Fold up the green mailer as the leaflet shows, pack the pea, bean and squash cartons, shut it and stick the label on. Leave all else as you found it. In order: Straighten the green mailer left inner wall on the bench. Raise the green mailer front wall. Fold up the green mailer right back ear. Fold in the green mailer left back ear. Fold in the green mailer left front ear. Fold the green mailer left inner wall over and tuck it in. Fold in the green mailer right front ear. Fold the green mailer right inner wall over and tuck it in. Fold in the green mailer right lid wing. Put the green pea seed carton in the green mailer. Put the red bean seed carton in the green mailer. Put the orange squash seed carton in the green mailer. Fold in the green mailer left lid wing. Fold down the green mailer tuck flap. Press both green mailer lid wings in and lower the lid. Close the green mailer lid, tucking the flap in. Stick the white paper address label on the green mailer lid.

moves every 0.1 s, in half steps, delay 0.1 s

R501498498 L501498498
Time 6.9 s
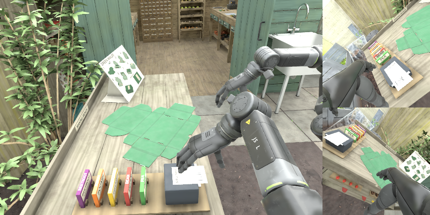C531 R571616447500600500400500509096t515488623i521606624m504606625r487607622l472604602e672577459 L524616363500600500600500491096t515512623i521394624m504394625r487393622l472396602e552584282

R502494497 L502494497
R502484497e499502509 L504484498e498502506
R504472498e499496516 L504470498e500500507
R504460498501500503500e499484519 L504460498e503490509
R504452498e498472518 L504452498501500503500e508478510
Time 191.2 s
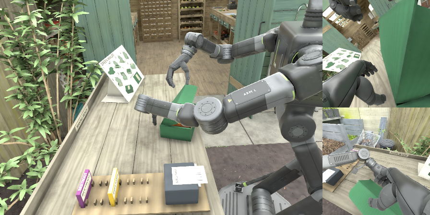C531 R517602477513582444401512494049t515515625i521578626m504579625r487579622l473580609e589594553 L487648478503597525483526405070t515495624i521411626m504411626r487411622l472409608e537595395

R506498499 L504496498
hold
hold
hold
R519498496501500503500 L516498499500502500500
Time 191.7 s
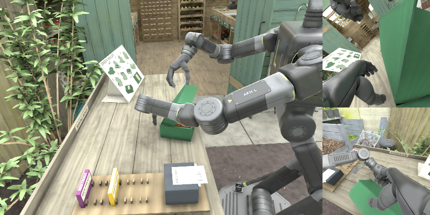C531 R518602477513582444401512494049t515515625i521578626m504579625r487579622l473580609e589594553 L487647478503597525483526405070t515495624i521411626m504411626r487411622l472409608e537595394

R535500492501502503500 L528498498
R529500493 L525498495500502500500
L514496497
R503498499
hold
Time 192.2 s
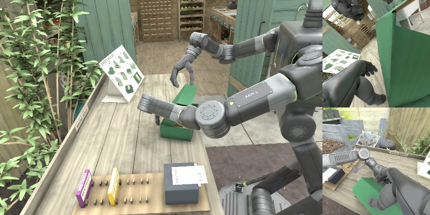C531 R522602476511582444401510495049t515515625i521578626m504579625r487579622l473580609e592596554 L491647477503597525482525405070t515495624i521411626m504411626r487411622l472409608e538596391

hold
hold
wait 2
R504498498
hold
R503498499
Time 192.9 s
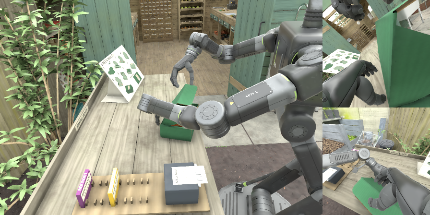C531 R522602476512582444401511495049t515515625i521578626m504579625r487579622l473580609e592596554 L491647477503597525482526405070t515495624i521411626m504411626r487411622l472409608e538596391

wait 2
R508522498503500509500 L509504501
R513544495506500519500 L517510504
R522556493509500526500 L521516505
R525550493508500530500 L519512504
R530546492508500530500 L513508502
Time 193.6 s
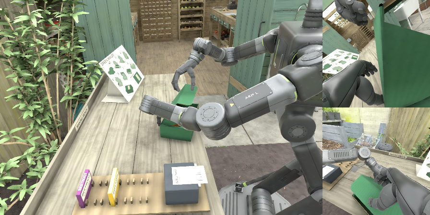C531 R524610475503585448400500495049t515515625i521578626m504579625r487579622l473580609e597601555 L493649478503597525482526405070t515495624i521411626m504411626r487411622l472409608e538598390

R534540489509500533500
R535540488511500534500m500499500
R534540489511500534500
R532542488511500534500t499501500
R528542490510500531500
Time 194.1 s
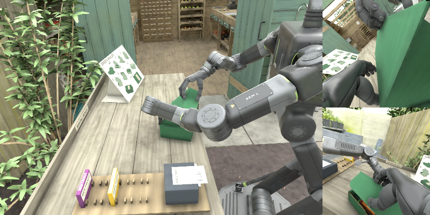C531 R530620474478587455404473494049t516514625i521578626m504579625r487579622l473580609e610611557 L494651478503597525482525405070t515495624i521411626m504411626r487411622l472409608e539598390

R512540496507500522500
R492534502502500511500m499499501e519514496
R474530509e498502499 Lt501500501e497494498
R466524511t499502499e489498498
R472524510m500499500e492500494 Lt502500501
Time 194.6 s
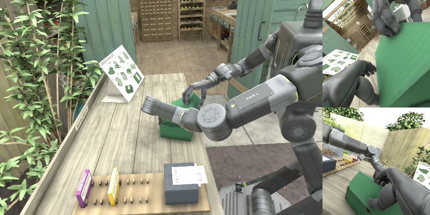C531 R531629473464584459410458492050t516514625i521578626m504579626r487579622l473580609e619618555 L495651478504597525481526405070t514496624i521411626m504411626r487411622l472409608e539598390

R481528506e497504493 Lt502500500
R493536503t498504500e507510493
R501538498m500499499e513514492
R504526498e510510492
R503514499501502498500t498504500i500499500m500498500l500499500e505504496
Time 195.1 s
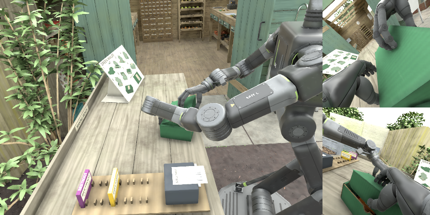C531 R527636474464583458410457492052t516512624i521578626m504580625r487579622l473580609e619619554 L494651478503597525482526405070t515496625i521411626m504411626r487411622l472409608e538598390

Rt500508500i500497500m500497500r500499500l500495500
Rt500510499i500496499
Lt501500499
R500502500502500497500t500507499i500499500m500499500r500501500l500501500
R503496499506502492500t499497501i500509502m499506501r500508501l499510500
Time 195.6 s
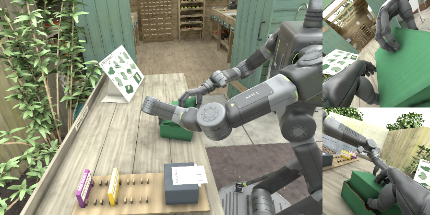C531 R527638474463583459410457493050t516514624i521576625m505581625r488580622l473576609e620620553 L495651478504597525481526405070t515496625i521411626m504411626r487411622l472409608e538597390

R503494499506504487500t499486501i500516501m499514501r500512501l499519498
R506496499505502482500t499483500i500518500m499515500r500516500l500519496
R507500497504500481500t499486499i500513499m500510499r500511499
R509502497503500478500t500494499i500506499
R511504498503500475500 Lt501501501
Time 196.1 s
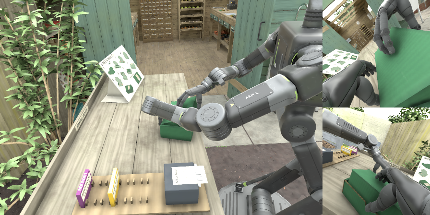C531 R528638475472589463406467492083t515497625i521595626m504596626r488596622l472597606e615617554 L494651478504597525482526405070t515496624i521411626m504411626r487411622l472409608e538597390

R510504500503500475500t500501500
R510510500503500475500
R508514498501500477500
R508514498502500480500m499496501 Lt501499500
R510514500501500484500r499497500
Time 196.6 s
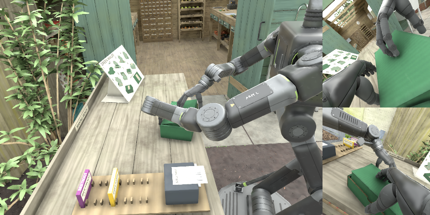C531 R530639474490593465401486492088t515496625i521597625m504600625r488600621l472598606e609614554 L494651478503597525482526405071t516497625i521411626m504411626r487411622l472409608e538597390

R510512500501500488500m500495501 Lt500499500
R510512500r499496501
R510510500 Lt499500500
Rr500496501
Rr500494501
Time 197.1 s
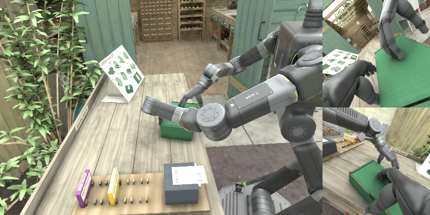C531 R532642475497594465401493492086t515496625i521597625m504596626r488601621l472598606e608613553 L494651478503597525482526405070t515496625i521411626m504411626r487411622l472409608e538598390

Rm499498500
Rr499494501
R506502499t500502500i500497500m499497500l500498501 L499494497t500498500i500502500m500503500r500503500l500503501
R506488502t500508500i500491500m500492500r500490501l500493503 L489472485494492501500t500493500i500504500m500505500r500505500l500505501
R504472508t500511500i500488500m500488500r500487500l500490503 L476450469488484504500t500496500i500504500m500505500r500505500l500505501
R495458528505504493500t500511500i500488500m500488500r500488500l500489502 L475438449484476501500t500496500i500505500m500505500r500505500l500504500
R485456553510506490500t500510500i500488500m500488500r500489500l500489501 L482444434488470496500t500497500i500505500m500504500r500504500l500504500
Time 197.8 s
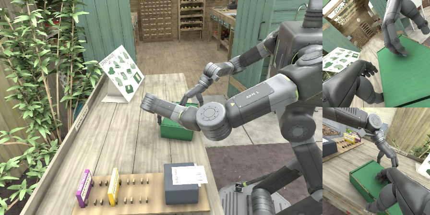C531 R532640475497594465401494492070t515503625i521588625m504588626r488590622l473591609e608612554 L492646475501598522486522403062t515491625i521414626m504415626r487415622l473414610e537594386

R472464568515510486500t500510500i500488500m500488500r500488500l500488500 L488452426490464493500t500496500i500505500
R462474576517512483500t500509500i500488500m500487500r500488500l500488500e466450518 L492460424492462490500t500498500i500501500
R458480578519512479500t500509500i500488500m500487500r500488500l500489500 L496466424495462487500t500489499i500506499m500504499e511466427
R456486579519512479500t500510500i500488500m500487500r500488500l500488500 L501472425496462488500t500499500i500501500m500501500
R452488576519512479500t500511500i500494500m500494500r500488500l500490500 L504476427498462489500
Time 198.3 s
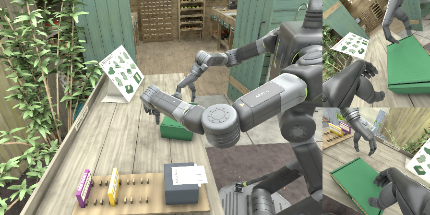C531 R525632492508597477400508500036t515518625i521569626m504568626r488572622l473572609e601601558 L488635457502599514517513402051t515486625i521420625m504420625r487419622l473418610e538586368

R454490573519510479500t500512500i500494500m500495500r500495500l500495500 L510484429498462492500
R471492546512506486500t500504499i500496499m500497499r500496500l500497500 L519490433501462496500i500499500
R489496519t501515495i500489497m501494498 L531496434504462501500m500499500
Rt500504500i500499500m500499500 L545498434509462504500
Rt500509498i500497499m500498499 L559500436511462505500
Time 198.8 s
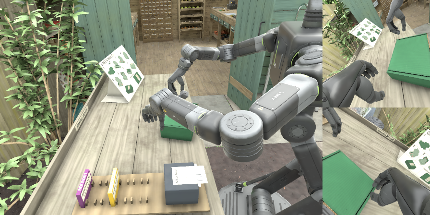C531 R517631506520597487403521508010t516533623i521557624m504558625r488561622l473562609e594594557 L491632440503599515549512413052t515487625i521420625m504420626r487419622l473418610e547580349

Rt499495502i500504502m500502501 L564500439512464508500
Rt499497501i500503501 L561500443512464511500
L552500449514464512500
Ri500501500m500501500 L543498455511464512500
L532498461509464511500
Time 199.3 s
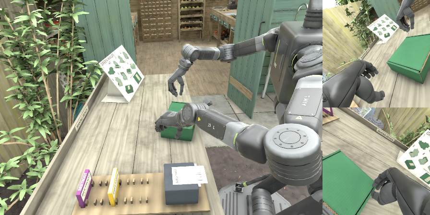C531 R517630506520597487403521508010t515535624i521559625m504559626r488560622l473562609e594595557 L504632424488596524572525435052t515487625i521420625m504419626r487419622l473418610e565577329

L524498465508464513500
L519498469507464515500
L517498473506464516500
L515496474505464518500
L515498474504464519500
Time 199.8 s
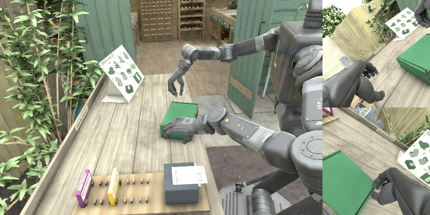C531 R517630506520597487403521508010t515534624i521559625m504559625r488560622l473562609e593595557 L510632415469592524584538462052t515487625i521420625m504419626r487419622l473418610e575577324

L519498469502466521500
L525500464501466523500
L539502447500470524500
L552504431500474529500
L566504419498478528500
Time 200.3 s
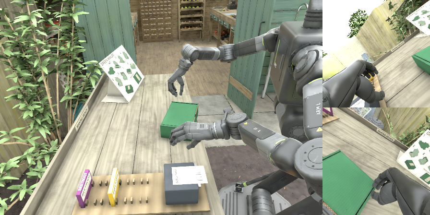C531 R517631506520597487403521508010t515534624i521559625m504559625r488560622l473562609e594595557 L514632406447584514583554488052t515487625i521420625m504419626r487419622l473418610e579581322

L574504417496480527500
L577506417496484524500
L580506419495488521500
L581506417495492518500
L577506424496494517500
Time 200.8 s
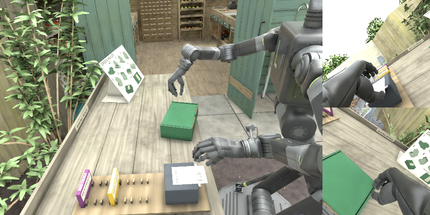C531 R517630506520597487403521508010t515534624i521559625m504559625r488560622l473562609e594595557 L532633384429570503570571500052t515487625i521420625m504419626r487419622l473418610e586572318

L551504450
L521502480498498503500
L501500498497498501500
hold
hold
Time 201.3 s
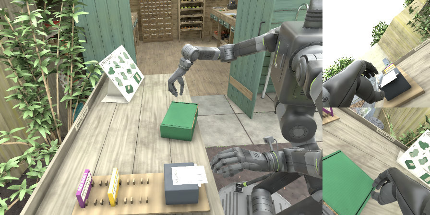C531 R517630506520597487403521508010t515534624i521559625m504559625r488560622l473562609e594595557 L542633374423564500564577501052t515487625i521420625m504419626r487419622l473418610e587568317

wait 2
R501500503
R499500504 L499500502
hold
L501498503
hold
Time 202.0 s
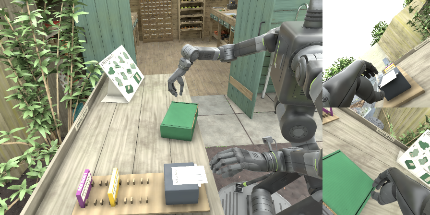C531 R517631506520597487403521508010t515534624i521559625m504559625r488560622l473562609e594595557 L541634374423564500564577500052t515487625i521420625m504419626r487419622l473418610e587569317

hold
L491524513500500517500t500495500i500505500m500505500r500505500l500503500
L481548524500500532500e504606519
L468548522500500532500t500495500i500505500m500505500r500505500l500503500
L456530511499500523500t500495500i500505500m500505500r500505500l500503500
L447514503499500512500i500505500m500505500r500505500
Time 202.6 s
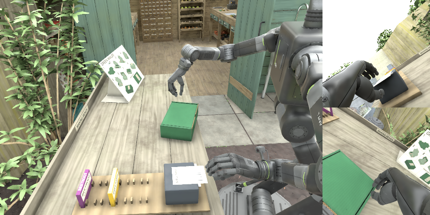C531 R517631506520597487403521508010t515534624i521559625m504559625r488560622l473562609e594595557 L536641377413550500550587500042t515482625i521425625m504425626r487424622l473421610e588584320

L450504502t500496500i500505500m500505500r500505500l500503500
L468498500t500495500i500505500m500505500r500505500l500503500
Lt500495500i500505500m500505500r500505500
Lt500495500i500505500m500505500r500505500l500503500
Lt500495500i500505500m500506500r500505500l500503500
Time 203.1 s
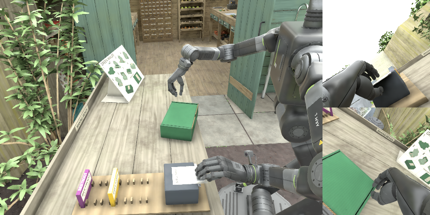C531 R517631506520597487403521508010t515534624i521559625m504559625r488560622l473562609e594595557 L528642377412547500547588500027t515475625i521433625m504433626r487432622l473425610e586587321

Lt500495500i500505500m500506500r500505500l500503500
Lt500495500i500506500m500506500r500505500l500504500
Lt500495500i500506500m500506500r500506500l500504500
Lt500495500i500506500m500506500r500506500l500505500
Lt500495500i500506500m500506500r500506500l500505500
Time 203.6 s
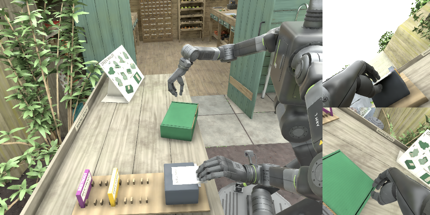C531 R517631506520597487403521508010t515534624i521559625m504559625r488560622l473562609e594595557 L528642377412547500547588500010t516467625i521442626m504442626r487441622l473431610e586587321

Lt499494500i500506500m500503500r500506500l500505500
Lt499494499i500501499m500500499r500506500l500506500
Lt500494500i500500499l500506500
Lt500496499i500506499m500503499r500502499l500508500
Lt501492497i499509498m500506499r501504498l500512499
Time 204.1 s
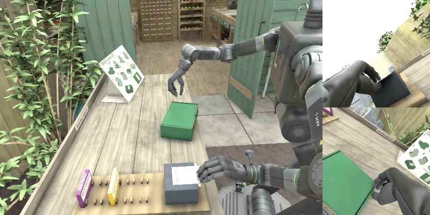C531 R517631506520597487403521508010t515534624i521559625m504559625r488560622l473562609e594595557 L528642377412547500547588500003t515462625i521444626m504444626r487447623l472440610e586587321

Lt502486494i499512496m500507498
Lt502485494i499511495
hold
Li499509496
Lt501487495
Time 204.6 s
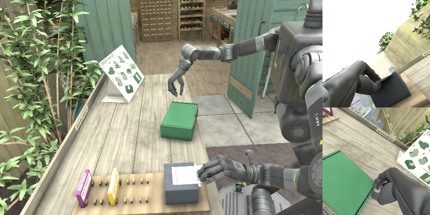C531 R517631506520597487403521508010t515534624i521559625m504559625r488560622l473562609e594595557 L528641377411546500546589500000t515460624i521448626m504447626r488449622l472451609e586587321

L501492503
L501474503
L502452501
L502432501i500506497m500502499
R503498502 L499422504
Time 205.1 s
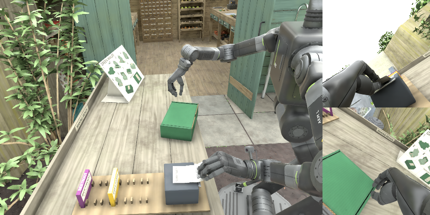C531 R516631506520597487403521508010t515534624i521559625m504559625r488560622l473562609e594595557 L528635377412547500547588500000t514460624i521450625m504448625r488451621l472451609e586583320

L492418509
L477426526
L456436553
L454456580
L468474599499502502500
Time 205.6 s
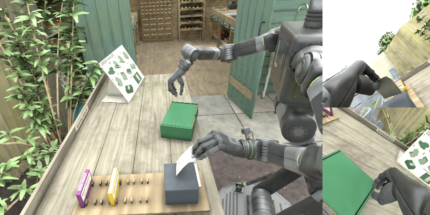C531 R517631506520597487403521508010t515534624i521559625m504559625r488560622l473562609e594595557 L522618384412547499547588500000t515460624i521451625m504447625r488451621l472451609e585573318

L490490610499504502500
L507496614502506501500e471608553
L517498613502508501500
L521498614500510500500
L522498612500512500500t503487495m500504498
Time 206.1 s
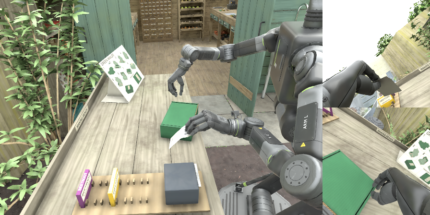C531 R517631506520597487403521508010t515534624i521559625m504559625r488560622l473562609e594595557 L521616411412547503547588499000t515460624i521451625m504447625r488451621l472451609e579597329

L520498611500512500500
L513498611500514500500e477570583
L506498611499514502500e471558587
L499500611500514500500e470546586
L491504608500516500500e472536583
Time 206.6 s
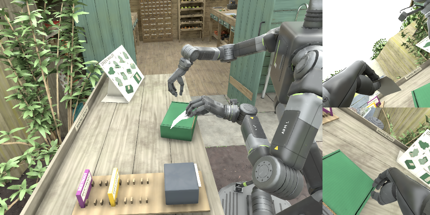C531 R517631507520597487403521508010t515534624i521559625m504559625r488560622l473562609e594595557 L524616439412547512546588493000t515460624i521451625m504447625r488451621l472451609e573618350

L487506607500516500500e473528581
L488508609500514500500e477526586
L495508606502510501500e482526592
L507510599e492526592
L514514592500502500500e501524593
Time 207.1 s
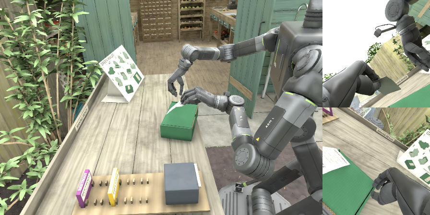C531 R517631507520597487403521508010t515534624i521559625m504559625r488560622l473562609e594595557 L521618467414547521545589489000t515460624i521451625m504447625r488451621l472451609e567626372

L519518589e506520589
L516516569
L511508537
hold
hold
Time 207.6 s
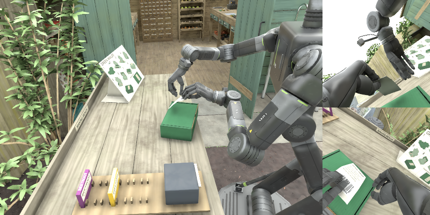C531 R517631507520597487403521508010t515534624i521559625m504559625r488560622l473562609e594595557 L524622484414547521545588488000t515460624i521451625m504447625r488451621l472451609e568630391

hold
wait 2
L502498497
hold
L501498496
hold
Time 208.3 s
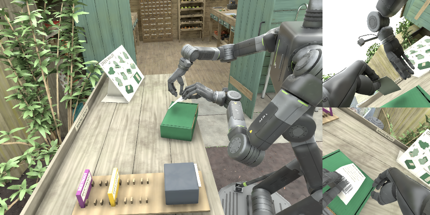C531 R517631507520597487403521508010t515534624i521559625m504559625r488560622l473562609e594595557 L524622483414547521545588488000t515460624i521451625m504447625r488451621l472451609e569630391

hold
hold
L502508497t502490497i499504498
L501520496t502492497i499503498r500499500
L502526494t502493498i500502499m501503498
L502526494i500501499
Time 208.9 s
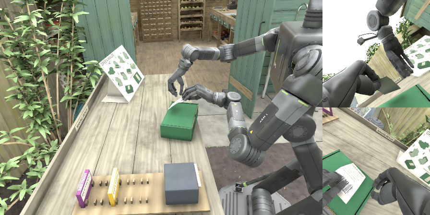C531 R517631507520597487403521508010t515534624i521559625m504559625r488560622l473562609e594595557 L524624483414547521545588488000t515460624i521451625m504448625r488451621l472451609e569631390

L507524493500498500500t501494498m500502499
R500500493 L515522493r500499501
R493506468 L519522494
R488516440502498501500 L519522494t501494499
R483524423502496501500 L517524493e505502496
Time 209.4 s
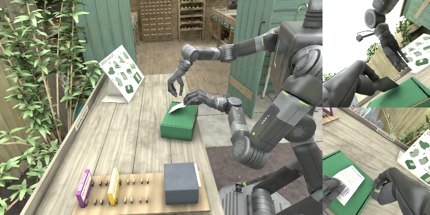C531 R516631505520597487403521508010t515534624i521559625m504559625r488560622l473562609e592595556 L526630482414547521545588488000t515461624i521451625m504448625r488449622l472451609e572632389

R484528421 L516524494r500501500
R487526428500498500500 L513524495i500500499
R492526441 L512524496
R497524459 L509516497
R500528476
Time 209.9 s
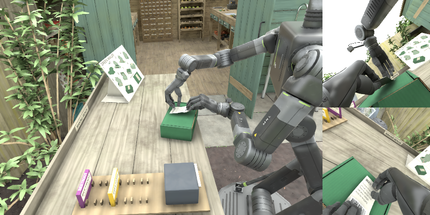C531 R512638487520597488402521506010t515534624i521559625m504559625r488560622l473562609e585599544 L529637481414547521546588489000t515461625i521451625m504447625r488450622l472451609e574633389

R501528491
R502526497
R506524499
Rm500504502
R508520498i500505502m500505503
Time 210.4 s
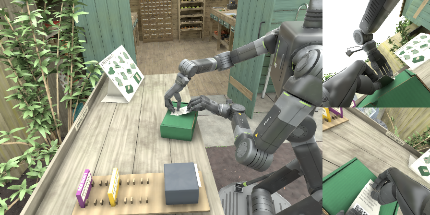C531 R511642484518598488402519507006t515534624i521556624m504556623r488558621l473562609e584601541 L530638480414547521545588489000t515462625i521450625m504449625r488450622l472451609e574633388

Ri500506502m499506503
Rm499507503r500503502
Ri501507502m499508503r500504502
Ri501508503m500509504 Lt501495498m501500500
Ri501508503m500509504 Lt500498499m501500500
Ri501509503m500509504r499505502 Lt500501500i500499500m500499500r500499500
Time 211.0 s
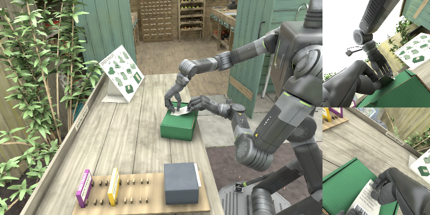C531 R511642484518598488402519507007t515534624i521556624m504556623r488558621l473562609e584601541 L530638480414547521545588489000t515462625i521450625m504449625r488450622l472451609e574633388

Rm500510504 Lt500501500i500498501m499498500r500498500l500498500
Ri501510502 Lt500501500i500496501m499497500r500497500l500497500
Ri501510503m500510505 Lt500501500i500495501m500497500r500497500l500496500
Ri501510503m500511505 Lt500505500i500491501m500494501r500493500l500493500
Ri501510503r499505502 Lt501508499i500486501m500492500r500492500l500490500
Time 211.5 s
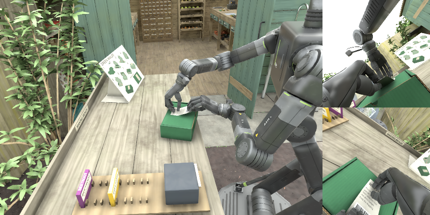C531 R511642484518598488402519507008t515534624i521557625m504558624r488559621l473562609e584601541 L530638480414547521545588489002t514465625i520451625m504446625r488447622l472448609e574633388

Ri501511502m499511505 Lt501507499i500489501r500492500
Li501493498m500496500l500492501
Rm499512505 Lt501501499
Ri501511503
Rr500504501 Lt501499499i500499500
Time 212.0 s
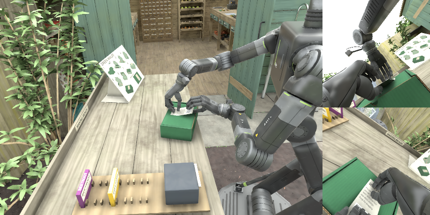C531 R512642484518598489402519507009t515534624i521559625m504558624r487560622l473562609e584601541 L530638480414547521545588489020t515473624i521438625m504438625r488438622l472436609e574633388

Rm500513506 L503496499
L507492497t501498499
L512492496t500497500
L522494493
Ri501512503m500514506 L533496491t500496500
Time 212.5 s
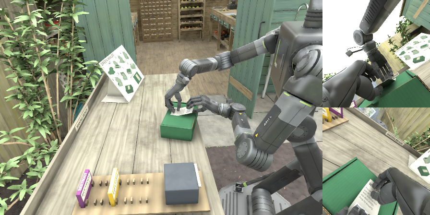C531 R511642484518598488402519507009t515534624i521558625m504558625r487561622l473562609e584601541 L530637480414547520545588489021t516473624i521437625m504438625r488437622l472435610e575633388

Rm500515506 L544498489t499496499
Ri501514503m499517506r500504502 L558500486t499497499
Ri501514503m499517506 L560512483t499498500
Ri501513502r500502501 L556526483501504496500e524508483
Rr500501501 L546542483498506492500
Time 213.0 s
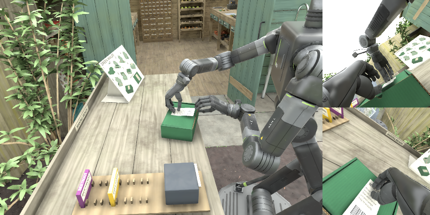C531 R512642484518598488402519506010t515534624i521559626m504558625r487562622l473562609e584601541 L542637477414547521545588489017t515469624i521437625m504437625r488437622l472435610e580636386

Rm499516505 L521556490499506494500
Rr500500501 L501562498
L493544500
hold
Rm500517505r500501500
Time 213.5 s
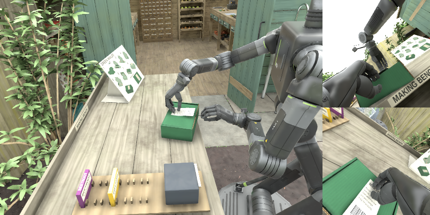C531 R512642484518598489402519506010t515534624i521560625m504558625r488561622l473562609e584601541 L548649475416549523547587487016t515468624i521437625m504438625r488437622l472435610e584637383

Ri501510503m500517506r500501500
hold
hold
Rm499517506r500499500 L496500502
L493502503
